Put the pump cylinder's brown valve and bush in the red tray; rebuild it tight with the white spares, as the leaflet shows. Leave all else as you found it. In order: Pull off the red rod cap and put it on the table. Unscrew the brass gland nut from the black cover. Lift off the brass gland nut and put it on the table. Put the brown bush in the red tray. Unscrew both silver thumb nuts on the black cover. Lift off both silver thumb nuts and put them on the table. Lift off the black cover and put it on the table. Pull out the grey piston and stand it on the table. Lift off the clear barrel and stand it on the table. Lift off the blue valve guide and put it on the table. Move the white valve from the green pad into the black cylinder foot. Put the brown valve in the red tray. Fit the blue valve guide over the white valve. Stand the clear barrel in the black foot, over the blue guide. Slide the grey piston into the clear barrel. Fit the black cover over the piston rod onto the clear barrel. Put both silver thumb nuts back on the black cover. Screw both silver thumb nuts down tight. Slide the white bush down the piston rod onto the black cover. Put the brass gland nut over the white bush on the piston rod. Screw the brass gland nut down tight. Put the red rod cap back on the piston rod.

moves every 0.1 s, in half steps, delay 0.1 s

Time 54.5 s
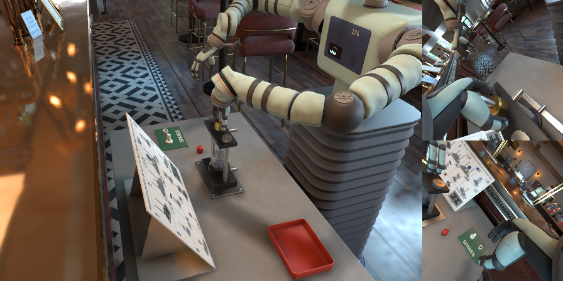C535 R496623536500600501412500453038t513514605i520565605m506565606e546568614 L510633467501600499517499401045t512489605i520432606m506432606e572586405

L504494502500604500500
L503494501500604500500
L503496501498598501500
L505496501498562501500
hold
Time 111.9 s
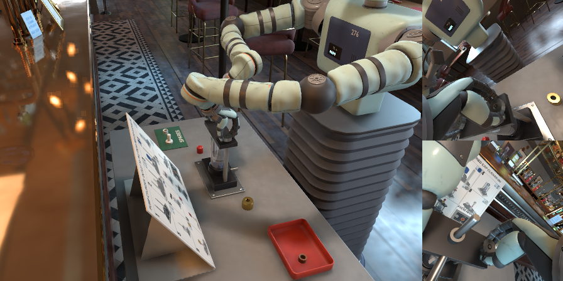C535 R505636482500600500400500504022t513521604i520556606m505557605e522585556 L514636453500600499423499436024t513479604i520443605m505443605e563584420

R503498501500418500500 L504496500500416500500
R503496501500400500500 L504496500500400500500t501485496i499507498m499508497
R503496501498396501500 L503496501502398499500t502483495m499509497
R504498502498396501500 L503496501503398501500t503481494i498508498
R504498502499396498500 L503496498501396502500
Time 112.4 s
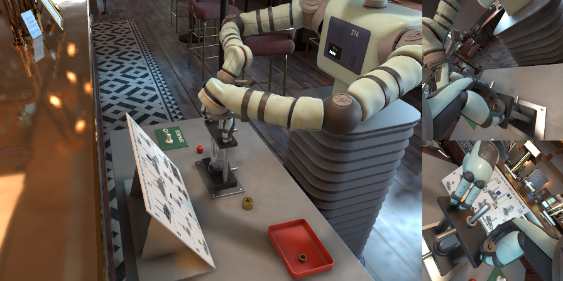C535 R505636482500600501423501437022t513521604i520555606m505557605e524586572 L514636453501600498485499401023t512479604i520444605m505444605e574588402

R501496502499398498500 L503496498501396502500t503482495
R501496502497398499500 L503496501501398502500i499509498m500510496
R501498502497398499500 L503498501503398501500
R500498500499398498500 L504498500503398501500
R500496500500398500500 L505498501501396502500
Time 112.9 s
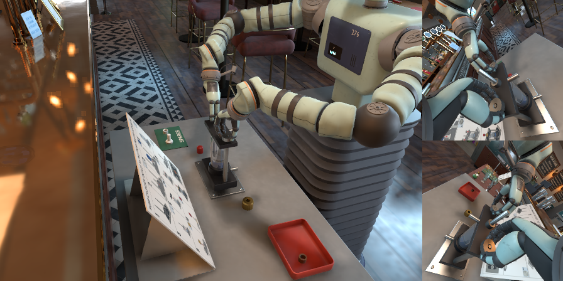C535 R505636482500600501509501400022t513522604i520556606m505557605e524584574 L514636453501600499574499432022t513478604i520443605m505444605e585585389

R503496501500396500500 L503498501498396501500
R503496501500396500500 L503496501500396500500
R503498501502396499500 L503496501499396503500
R503498501502396499500 L503498501498396501500
R502496499500404500500 L501496502498404501500e445490565
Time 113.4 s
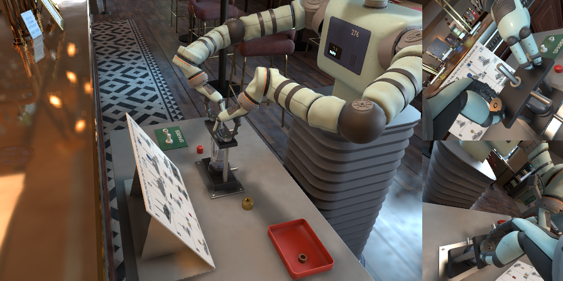C535 R505635482500600500588500452022t514522604i520556606m505557605e523585551 L515636453501600501597499524022t514478604i521443605m505443605e579586395

R502496499501440502500 L501496502496442500500
L503496501496480500500
Lt500486496i498508498m500508497
L501496502500500500500t499489497i499507498m500507498
Rt500514496i499491497m500493497 Lt499491498i499505499m500505499
